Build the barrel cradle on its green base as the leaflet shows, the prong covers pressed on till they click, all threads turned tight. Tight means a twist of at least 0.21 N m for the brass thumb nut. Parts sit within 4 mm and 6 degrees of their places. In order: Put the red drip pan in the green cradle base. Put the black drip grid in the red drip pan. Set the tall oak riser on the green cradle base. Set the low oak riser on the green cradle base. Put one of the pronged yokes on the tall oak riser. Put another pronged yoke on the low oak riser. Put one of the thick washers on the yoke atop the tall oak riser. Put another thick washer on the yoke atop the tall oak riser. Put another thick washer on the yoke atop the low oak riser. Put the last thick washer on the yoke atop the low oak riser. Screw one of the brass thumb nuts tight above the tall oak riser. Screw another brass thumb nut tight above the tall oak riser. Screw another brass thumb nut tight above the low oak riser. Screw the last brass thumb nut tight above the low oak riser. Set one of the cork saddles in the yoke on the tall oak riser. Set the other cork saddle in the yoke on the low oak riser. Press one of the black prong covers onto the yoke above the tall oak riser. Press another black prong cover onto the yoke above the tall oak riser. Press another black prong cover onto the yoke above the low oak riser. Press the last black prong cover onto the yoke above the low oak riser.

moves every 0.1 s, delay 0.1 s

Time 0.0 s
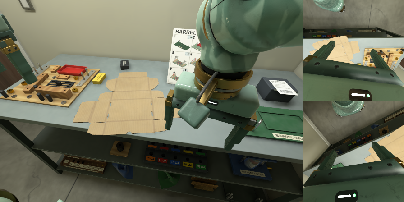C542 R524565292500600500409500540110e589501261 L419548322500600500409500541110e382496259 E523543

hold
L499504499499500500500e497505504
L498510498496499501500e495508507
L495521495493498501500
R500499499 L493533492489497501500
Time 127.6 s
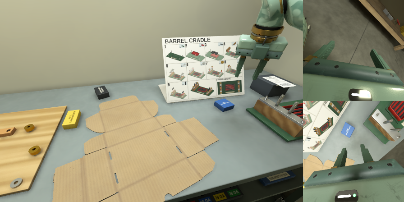C534 R580552363509598517588500452043e610526296 L431716144530551419418470451110e419616185 E486534

R493500501
hold
hold
hold
hold
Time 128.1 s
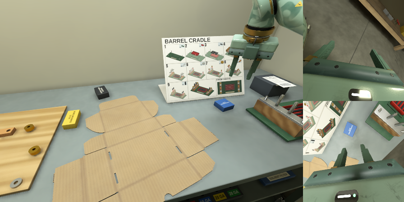C534 R578553363509598518586501450043e609526297 L431716144529551419418470451110e418616185 E486534

hold
B501504505
B504511514
R498499500 B506520525
B509529535
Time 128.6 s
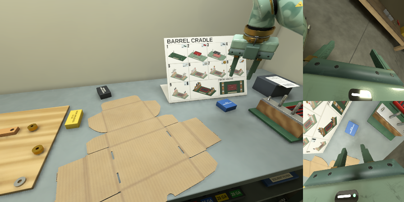C534 R578553363509598518586501450043e606526298 L430716144529551419418469451110e417616184 E486534

B511538545
B512545554
B513552562
B515558570
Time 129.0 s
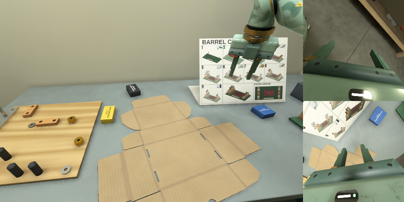C534 R578553363509598517586501450043e603526299 L430716144529551419418469451110e415616183 E486534

B516562575
B517564578
B517568582
B517569583
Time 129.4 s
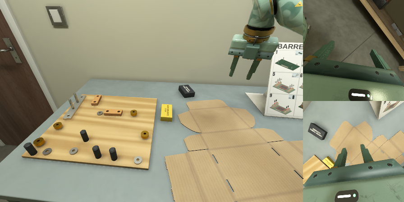C534 R578553363509598517586501450043e601526300 L430716144529551419418469451110e414616183 E486534

B516567581
B516565579
B516562575
B515558570
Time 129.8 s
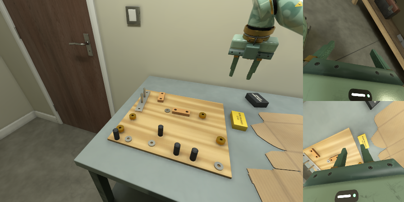C534 R578553363509598517586501450043e603526300 L431716144530551419418470451110e416616183 E486534

B514553564
B513546556
B511539547
B509531538
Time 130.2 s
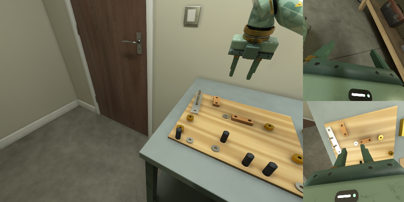C534 R578553363510598517586500450043e605526299 L431716144530551419418470451110e417616184 E486534

B507522527
B504513516
hold
hold
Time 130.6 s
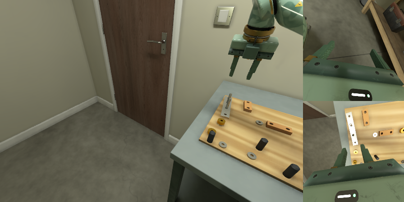C534 R578553363510598517586500450043e609526297 L431716144530551419418470451110e419616185 E486534

hold
hold
hold
hold
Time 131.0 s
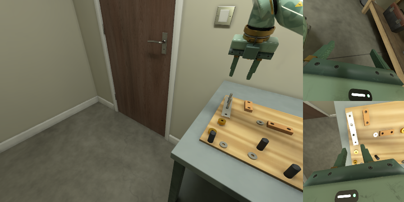C534 R578553363509598518586501450043e609526297 L431716144530551419418470451110e419616185 E486534

hold
hold
R504500506
R508500513
R513504523
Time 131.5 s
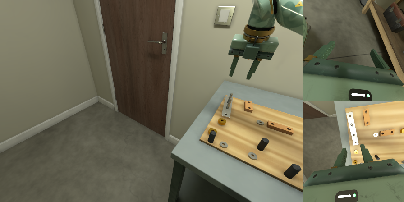C534 R579553365509598518586501450043e608526298 L431716144529551419418470451110e418616186 E486534

R516510529500499500500
R514525525
R509539516
R505545507
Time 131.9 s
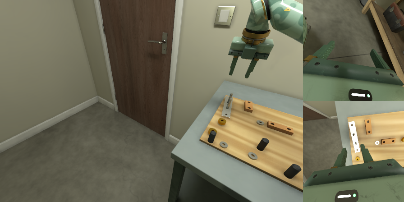C534 R585560375509598517587501450043e604530302 L431716144530551419418470451110e419616185 E486534

R502543502
R500532500
R500520499
R500509499
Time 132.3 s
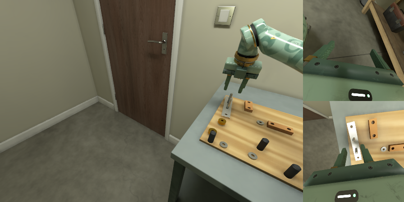C534 R585576377509598517587501450043e607538301 L431716144529551419418470451110e418616185 E486534

hold
hold
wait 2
R500504499
R501509498
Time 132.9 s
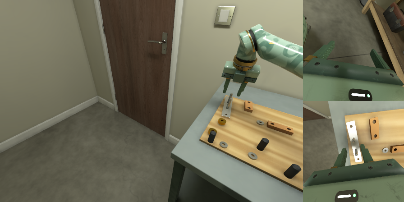C534 R585578377509598518587501450043e607539301 L431716144529551419418470451110e419616185 E486534

R502516497
R502521498
R501524498
R500523499
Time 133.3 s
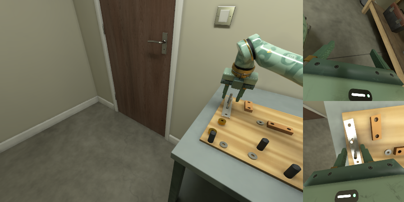C534 R586587376509598517587501450043e609543300 L431716144530551419418470451110e418616185 E486534

R500520499
R500515499
R500510499
R500506500
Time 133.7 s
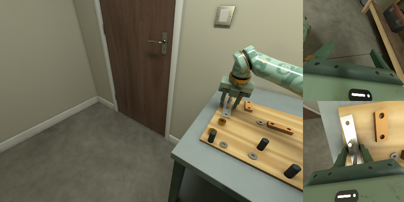C534 R586594376509598518587501450043e609546300 L431716144529551419418470451110e418616185 E486534

hold
hold
hold
R500500500500500500460
R500500500500500500460
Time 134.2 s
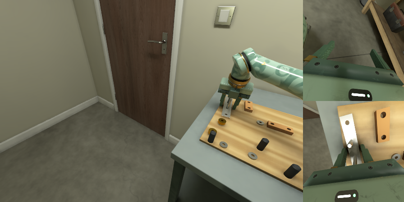C534 R586595376509598518587501450037e609546300 L431716144529551419418470451110e418616185 E486534

R501500499500500500463
hold
hold
R500500500
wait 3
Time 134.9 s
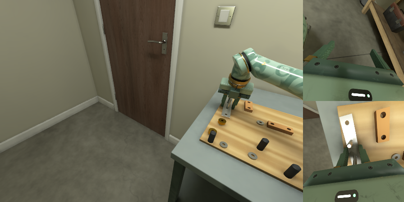C534 R586595376509598518587501450032e609546300 L431716144530551419418470451110e418616185 E486534

hold
R500495500
R500487499
R500470499
R500452499
R500439500
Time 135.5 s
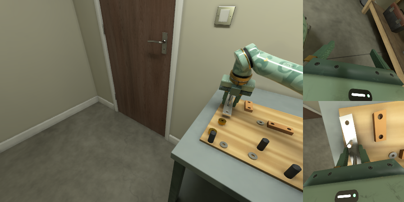C534 R586586375509598517587501450032e609541300 L431716144529551419418470451110e418616185 E486534

R499434500
R499433500
R500431499
R501433497500499499500
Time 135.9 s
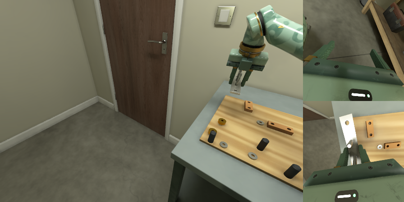C534 R586559376509598517587501450032e603526301 L431716144530551419418470451110e418616185 E486534

R502438494500497499500
R505449487501491500500
R509461476501483500500
R514476464500475500500
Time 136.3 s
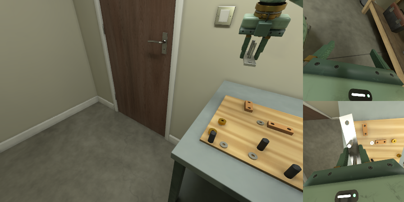C534 R588535371508598519591501459032e602514297 L431716144530551419418470451110e419616185 E486534

R517489454499468500500
R518497451499466500500
R516500454499469500500
R512500464499475500500
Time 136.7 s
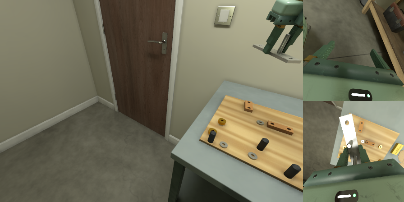C534 R594531353499598521600500502032e618517283 L431716144529551419418470451110e418616185 E486534

R508500476499483500500
R504500486499491500500
hold
R500500499500499500500
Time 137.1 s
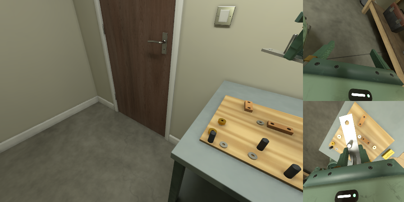C534 R597531344495598520597500524032e622518278 L431716144529551419418470451110e418616185 E486534

hold
hold
R500499499
B499498498
B497494496
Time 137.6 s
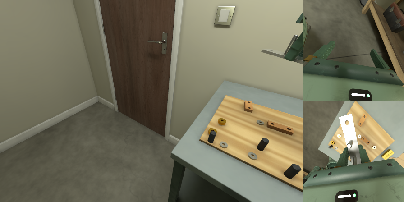C534 R598531344495598520597500524032e623519278 L431716144530551419418470451110e419616185 E486534

B495491494
B493489492
B492486490
B490483488
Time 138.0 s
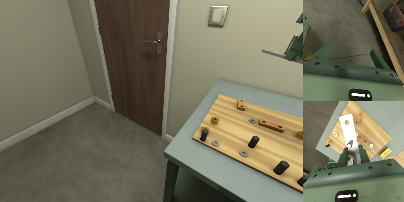C534 R598531344495598520597500524032e623519278 L431716144530551419418470451110e419616185 E486534

B488481486
B487478484
B486476482
B484473480
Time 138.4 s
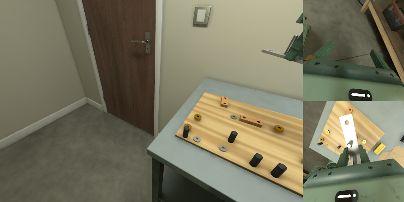C534 R597531344495598520597500524032e622518278 L431716144530551419418470451110e419616185 E486534

B482471479
B481468477
B480466475
B478464474
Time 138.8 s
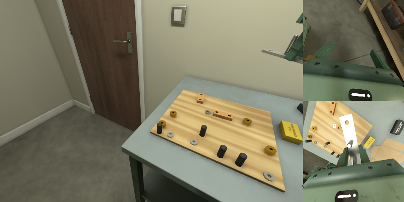C534 R597531344495598520597500524032e623519278 L431716144530551419418470451110e419616185 E486534

B477463473
B476461471
B475459470
B474458469
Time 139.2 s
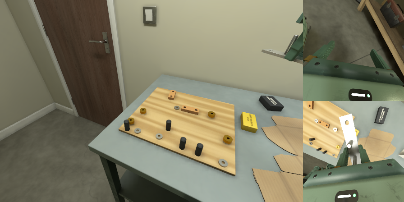C534 R598531344495598520597500524032e623518278 L431716144530551419418470451110e419616185 E486534

B473457468
B473455467
B472454467
B471453466
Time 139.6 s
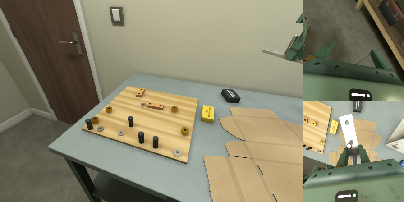C534 R597531344495598520597500524032e622518278 L431716144529551419418470451110e418616185 E486534

B470453465
B470453465
B470452464
B471452464
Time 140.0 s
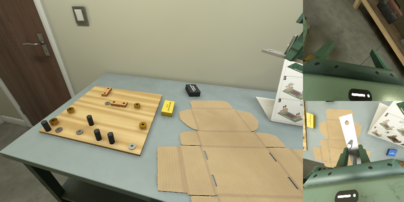C534 R597531344495598520597500524032e622519278 L431716144529551419418470451110e419616185 E486534

B470451464
B470451465
B470452465
B471453465
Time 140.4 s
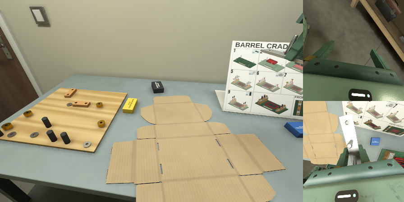C534 R597531344495598520597500524032e622519278 L431716144529551419418469451110e418616185 E486534

B471453465
B472454466
B472455466
B473456468
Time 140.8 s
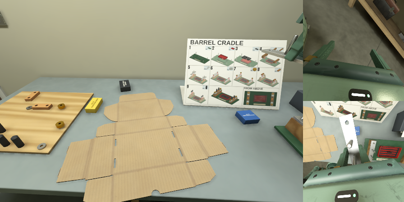C534 R597531344495598520597500524032e622519278 L430716144529551419418469451110e418616185 E486534

B473457469
B474458470
B475460470
B477462472
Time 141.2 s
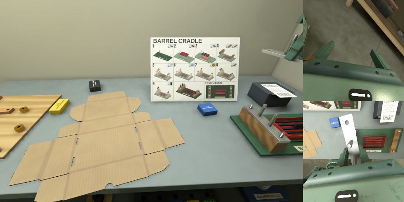C534 R597531344495598520597500524032e622519278 L430716144529551419418469451110e418616185 E486534

B478464473
B479465475
B481468476
B482470478
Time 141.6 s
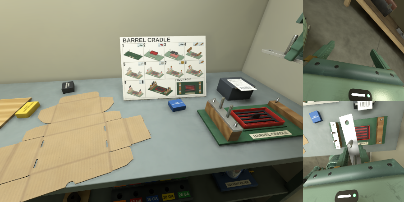C534 R597531344495598520597500524032e622519278 L430716144529551419418469451110e418616185 E486534

B483472480
B485474482
B486477483
B488480485
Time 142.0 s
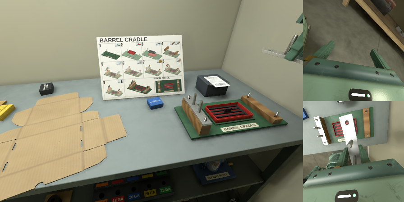C534 R597531344495598520597500524032e622519278 L430716144529551419418469451110e418616185 E486534

B489482487
B491485489
B493488491
B495490493
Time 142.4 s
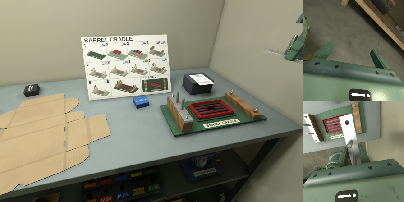C534 R597531344495598520597500524032e622519278 L430716144529551419418469451110e418616185 E486534

B496493495
B497496497
hold
hold
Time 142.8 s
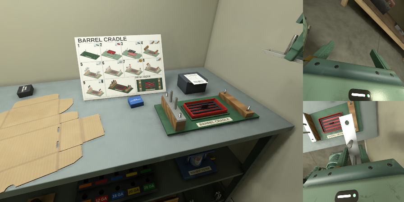C534 R597531344495598520597500524032e622519278 L431716144529551419418470451110e418616185 E486534

hold
hold
hold
R499506504
R498515510
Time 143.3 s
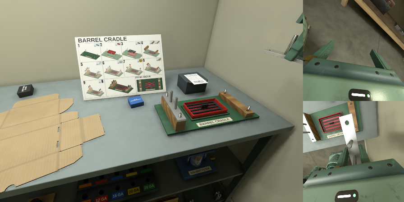C534 R597532345495598520597500524032e622519279 L431716144529551419418470451110e418616185 E486534

R498530521
R497541529
R497550535
R496553537
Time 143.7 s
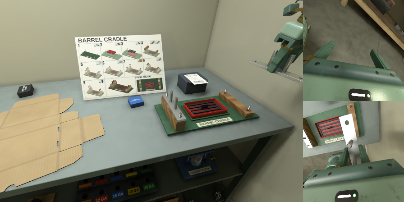C534 R596548356495598519597500524032e621525284 L431716144530551419418470451110e418616185 E486534

R496553538
R496552537
R497547534
R497539528
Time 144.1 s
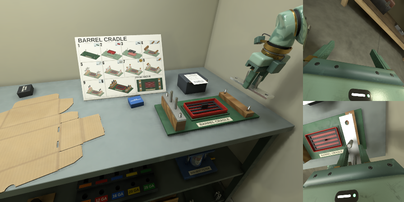C534 R594570372495598519597501524032e615533293 L431716144530551419418470451110e418616185 E486534

R498527520
R499516512
R500506505
hold
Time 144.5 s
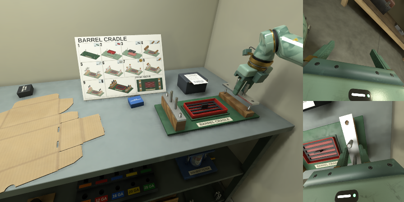C534 R594579378495598520597500524032e612536297 L431716144529551419418470451110e418616185 E486534

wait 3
R500500500
R500502500
R501504499
R501505499
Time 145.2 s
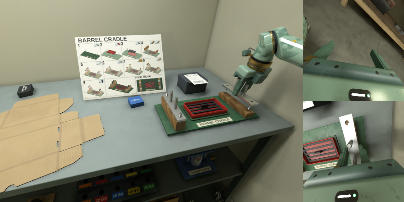C534 R594580378495598520597500524032e612536297 L431716144529551419418470451110e418616185 E486534

R501505499
R500504499
R500504500
R500505500
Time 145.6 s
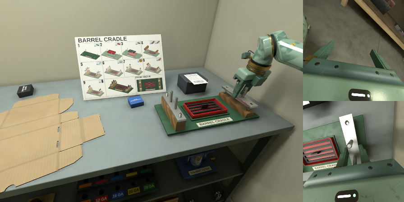C534 R594582378495598520597500524032e612537297 L431716144529551419418470451110e418616185 E486534

R500505499
R500505499
R500504499
R500504500
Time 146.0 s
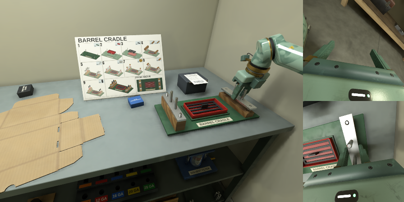C534 R594585378495598520597500524032e613538296 L431716144529551419418470451110e418616185 E486534

R500504500
R500505499
R500505499
R500505499
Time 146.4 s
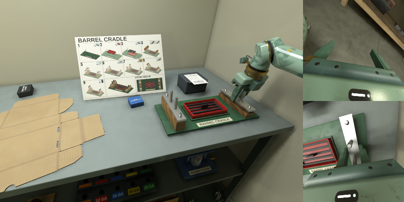C534 R594587378495598520597500524032e613540296 L431716144529551419418470451110e418616185 E486534

R500503500
hold
hold
R500501500500500500511
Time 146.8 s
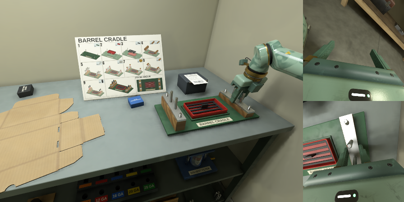C534 R594588378495598520597500524032e613540296 L431716144529551419418470451110e419616185 E486534

hold
hold
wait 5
R500496499
R500487499
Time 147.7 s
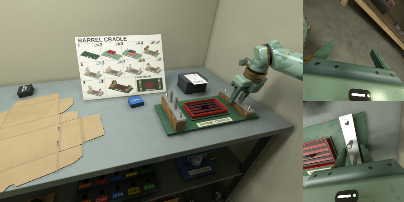C534 R594589378495598520597500524043e613540296 L431716144529551419418470451110e418616185 E486534

R500474499
R500462500
R498459498
R492467494
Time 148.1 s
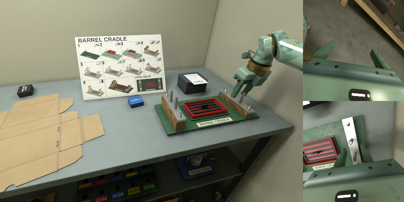C534 R594577378495598520597500524043e611534297 L431716144529551419418470451110e418616185 E486534

R482480489499500499500
R466491481
R453497473498500500500
R445500467497500500500
